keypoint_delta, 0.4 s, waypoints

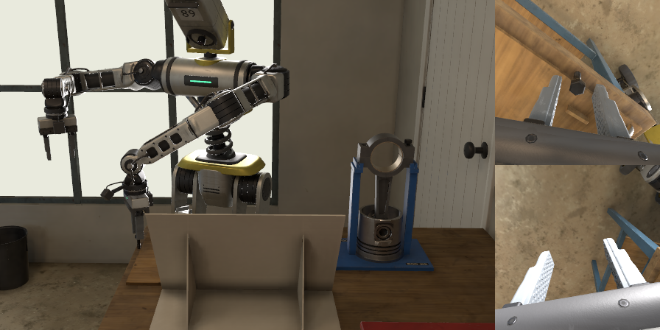R -584 524 1766, 1 100 0, 92 0 40, 60. L -311 685 1536, 0 100 0, -40 0 92, 38. Base. Camera 737, 0 30 95, 100 0 0

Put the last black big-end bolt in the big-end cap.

L500502500515500465485500535 B500500500
